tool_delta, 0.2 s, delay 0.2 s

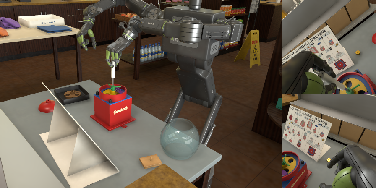R -258 383 1373, 39 87 -30, -62 0 -79, 22, tips 15 21 124, 15 73 125, 6 43 74, -10 41 66, -22 39 59. L -117 411 1198, -8 100 1, 79 6 61, 7, tips 14 -35 124, 23 -57 126, 6 -56 125, -10 -43 56, -22 -42 51. Base. Camera 722, 2 43 90, 100 -5 0

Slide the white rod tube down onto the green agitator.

R500500500500500500499t500500500i500500500m500500500r500500500l500500499 L499500514500500500493t501493498i499506498m501503498r500500500l501501500 B500500500
